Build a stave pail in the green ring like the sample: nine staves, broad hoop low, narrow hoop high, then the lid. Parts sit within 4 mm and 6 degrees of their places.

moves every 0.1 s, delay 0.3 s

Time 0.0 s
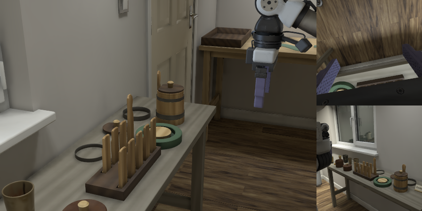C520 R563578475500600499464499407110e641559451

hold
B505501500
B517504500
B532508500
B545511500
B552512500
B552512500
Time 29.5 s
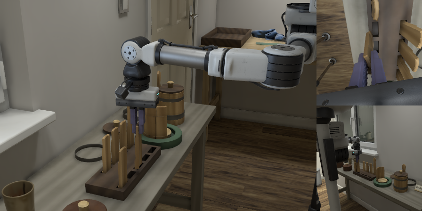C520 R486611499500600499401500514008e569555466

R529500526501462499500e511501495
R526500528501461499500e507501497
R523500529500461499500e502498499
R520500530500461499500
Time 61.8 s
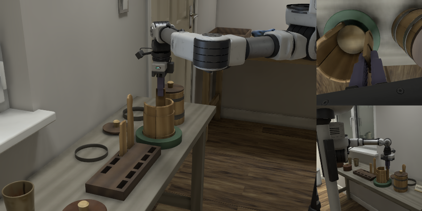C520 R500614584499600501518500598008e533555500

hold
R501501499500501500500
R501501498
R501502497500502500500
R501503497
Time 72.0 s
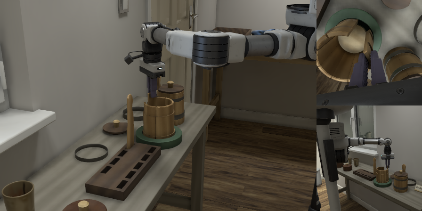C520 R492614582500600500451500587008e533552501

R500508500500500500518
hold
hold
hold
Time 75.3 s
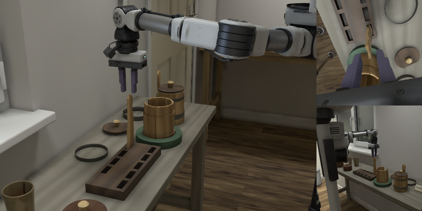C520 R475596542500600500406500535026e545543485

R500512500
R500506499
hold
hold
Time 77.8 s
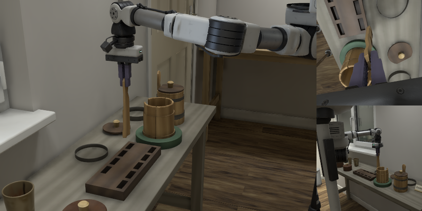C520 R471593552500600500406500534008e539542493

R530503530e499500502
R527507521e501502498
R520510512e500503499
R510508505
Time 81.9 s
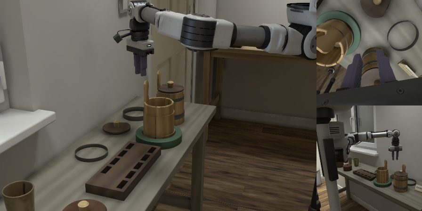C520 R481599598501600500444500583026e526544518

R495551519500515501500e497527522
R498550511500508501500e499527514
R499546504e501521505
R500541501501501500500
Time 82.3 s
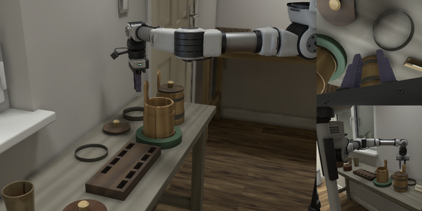C520 R477620613500600500479500598026e522555533

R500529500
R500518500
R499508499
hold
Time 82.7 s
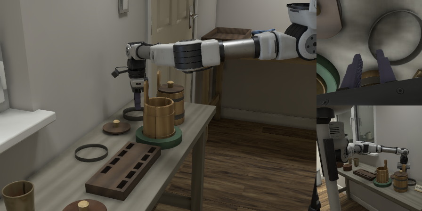C520 R477638615501600500484500599026e522565537

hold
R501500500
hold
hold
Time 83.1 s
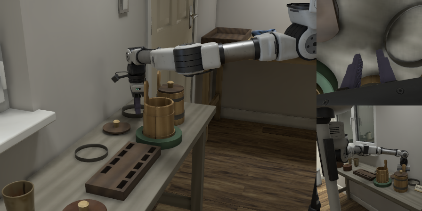C520 R477642615500600500484500599026e522568538

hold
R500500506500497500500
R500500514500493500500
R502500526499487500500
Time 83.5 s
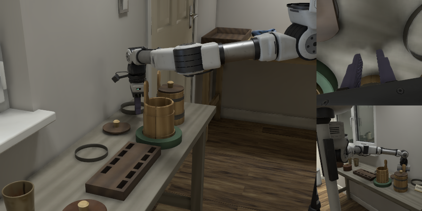C520 R477642615500600500484500599026e522568538

R502500532499483500500
R502500529500486500500e500497528
R501500519500490501500e500497519
R500499509500495501500
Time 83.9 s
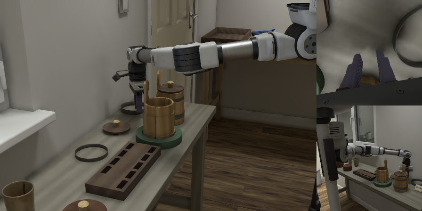C520 R477642622500600500470500595026e522569543

R500500503
hold
hold
R501500502500497500500
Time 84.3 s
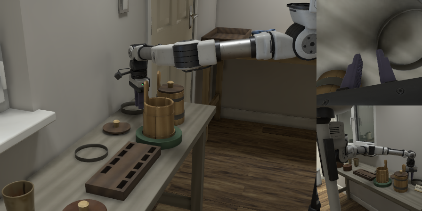C520 R478641629500600500458500591026e522568552

R502499506500493500500
R504499511500487500500
R505500513500483500500
R505500511500486500500
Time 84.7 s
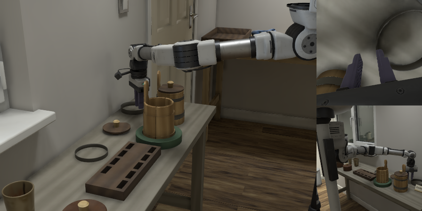C520 R478641630500600500456500590026e522568552

R503500508500491500500
R501500504500495500500
hold
hold
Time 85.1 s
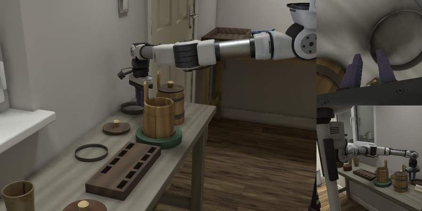C520 R480641635500600500439500579026e523569556

R500503499
R500507499
R500513499
R500517500
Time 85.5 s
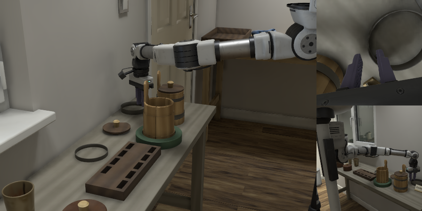C520 R480641635500600500436500577026e523569557

R500515500e502506501
R500510500e501502501
R500504500
hold
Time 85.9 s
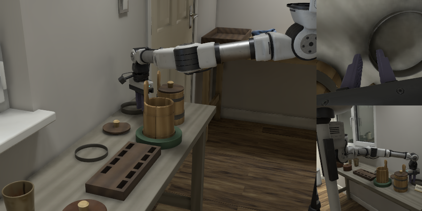C520 R480647635500600500436500577026e523572557

hold
R500500500501500500474
hold
R500500500500500500500
hold
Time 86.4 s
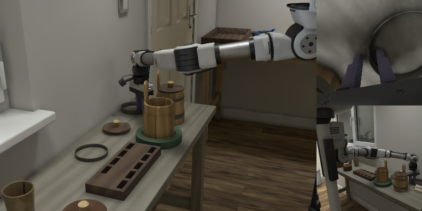C520 R480649635500600500436500577026e523572558

hold
hold
hold
hold
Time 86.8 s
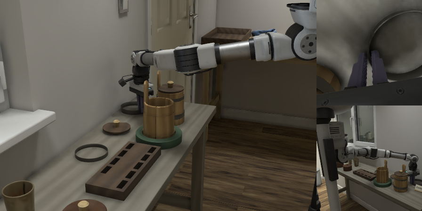C520 R480649635500600501437500577003e523573558

R500494500
R500487500
R500475500
R500464500e496480495
R499455500e496476496
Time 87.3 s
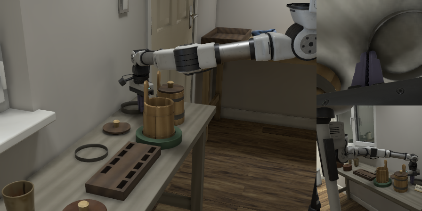C520 R480647635500600500437500577002e523572557

R500451500e497475495
R500450496e497474493
R499450490e498473487
R497449479
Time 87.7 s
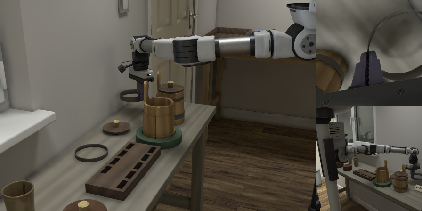C520 R480632635500600500436500577002e522565556

R496450468
R497451458
R500452453e504476457
R503458451e507477455
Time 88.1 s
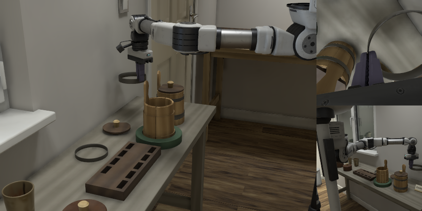C520 R479610629500600501437500577002e521554550

R505468451e509482456
R508481452
R511491453500500500500
R515497455
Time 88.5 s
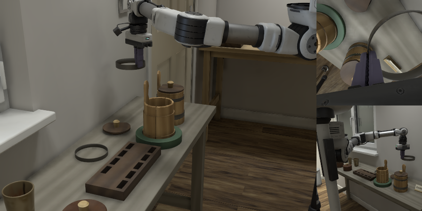C520 R480591609500600501437499577002e523544532

R518499456e518500455
R521500457e520499457
R523501457e523500457
R526504459
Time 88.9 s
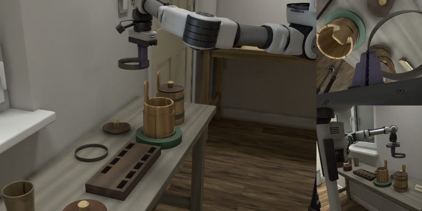C520 R485588589499600500437499577002e528542513

R529510461
R528521467
R524531474e523516470
R516538483e516518480
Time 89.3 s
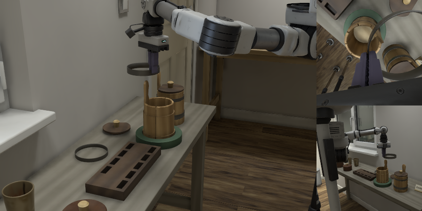C520 R495589572499600500437499577002e537543495

R508538491e508519490
R503529497e502515494
R501518500
R500507500
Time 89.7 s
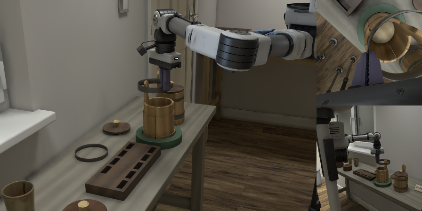C520 R504602562500600500436500577002e547549483

R500502500
hold
hold
R502500499501500501500
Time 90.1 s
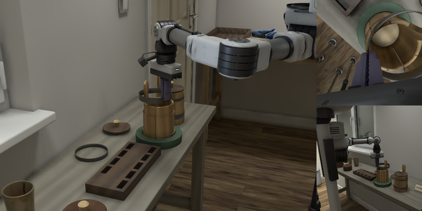C520 R504609561500600500437500577002e547554482

R504500499
R506502498
R507504498501500501500
R506505498
R503505498
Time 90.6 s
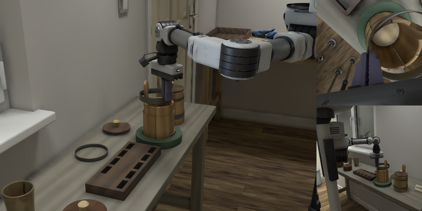C520 R505609561499600501437499577002e548554481

R501506499
R500508500
R500507500
R500505500500500500524
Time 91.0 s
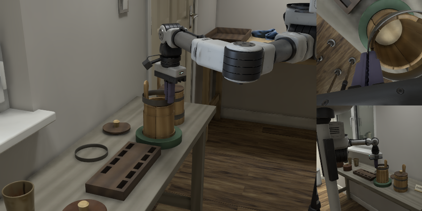C520 R507611560498600502437498577002e550556479

hold
hold
R500500501
hold
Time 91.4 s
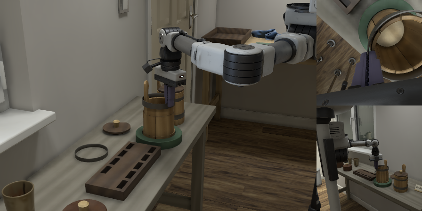C520 R507614560498600501437498577002e550558479

hold
hold
hold
R500495500
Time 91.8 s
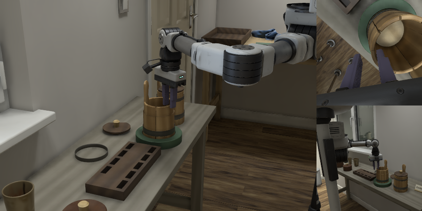C520 R507615560498600501437498577026e550558479

R499490499
R496485498500499500500
R491484495500497500500
R482489492500494500500e499491501
R473496488500492499500e496494504
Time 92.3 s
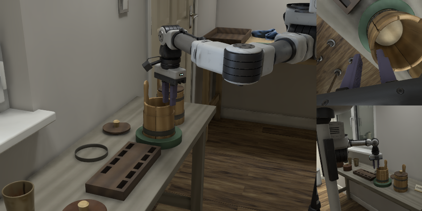C520 R507612560498600502436498577026e550557479

R465501485500490499500e494498506
R460505483499489500500
R458513482499489500500
R457521482500488500500
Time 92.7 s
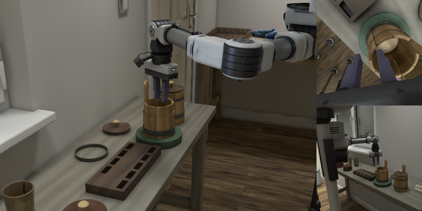C520 R498608556499600502429498571026e549554480

R457533482500488500500
R458541481499488500500e488518515
R458545482499488500500e488519517
R458546482500488501500e486520520
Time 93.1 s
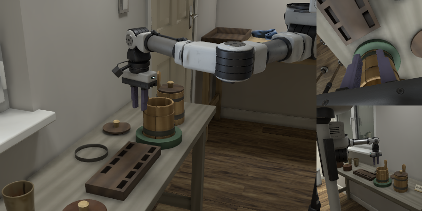C520 R480614548500600501418499558026e545557484

R462543484500489501500
R468536486499491501500
R477525490499494501500
R486516494500496501500
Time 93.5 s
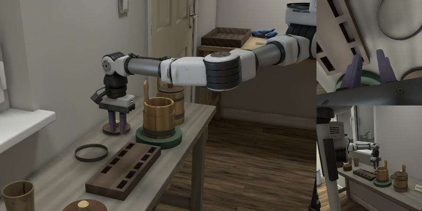C520 R463633540500600501409500542026e540565491

R493507498
hold
hold
hold
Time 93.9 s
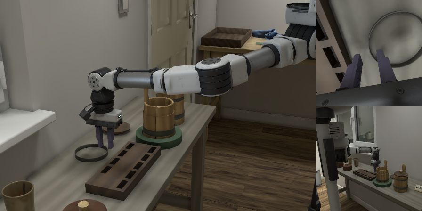C520 R454643537500600501406500535026e536571499

R501503500
R501507500
R501513500
R500516500
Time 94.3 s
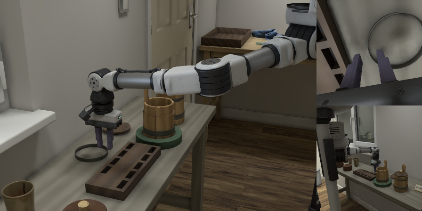C520 R454643537500600501406499535026e535571499

R500515500
R500510500
R500504500
hold
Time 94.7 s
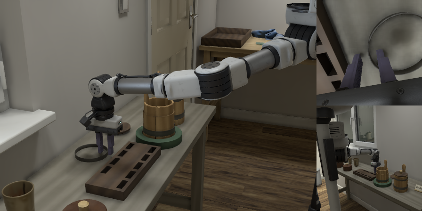C520 R454648537500600500406499535026e536574500

R500500500499500500474
hold
hold
R500500500
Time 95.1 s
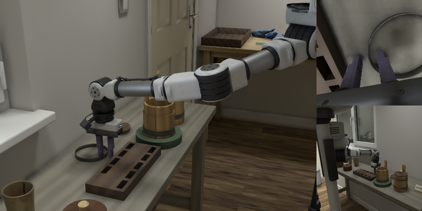C520 R454650537500600500406499535026e536575500

hold
hold
hold
hold
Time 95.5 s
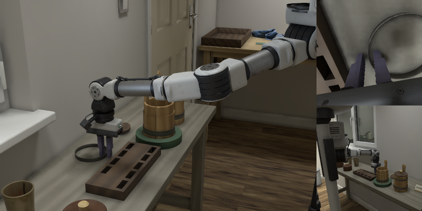C520 R454650537500600500406500535010e535575500

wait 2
R500494500e499493499
R500486500
R500472500
R500461500
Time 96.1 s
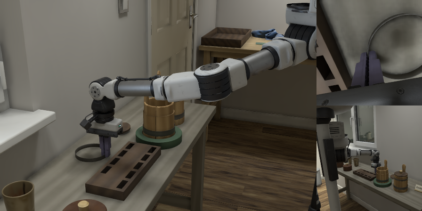C520 R454650537500600500406500535003e536575500

R499452500
R500449501e499472495
R503448505e499472496
R507447512e499473498
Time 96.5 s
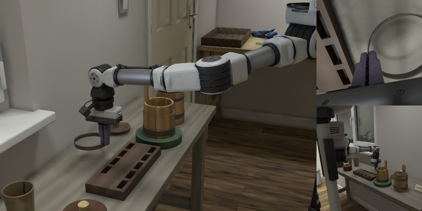C520 R454637537499600500406500535003e536569498

R515447523501500499500
R522448532
R529449536e502473499
R533453537e502473500
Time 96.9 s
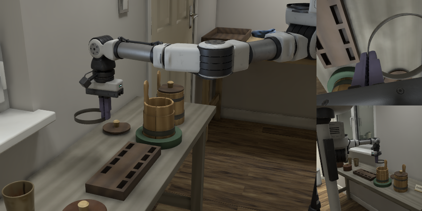C520 R456615541499600500406500535003e535558496

R537463533e504481497
R540475529e505488495
R542487524e506492493
R545495520
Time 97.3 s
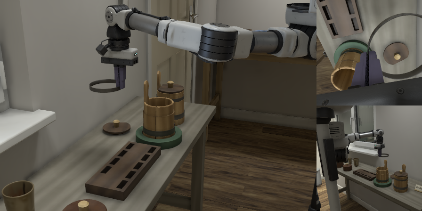C520 R469594556500600500406500535003e536547496

R548502515
R549508511
R546519507e511507485
R540529503
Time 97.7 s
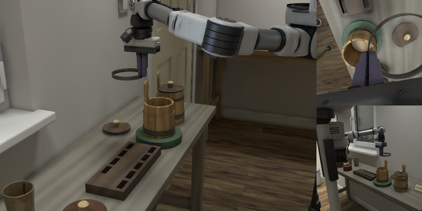C520 R487589565499600500406500535003e539543493

R528538501
R516540500
R507532500
R502520500
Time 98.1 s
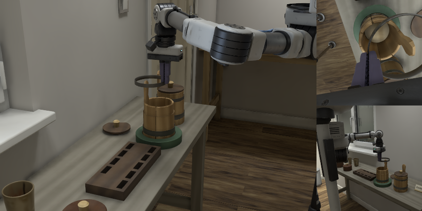C520 R505598567500600500406500535003e543546486

R500509501
hold
R500500500
hold
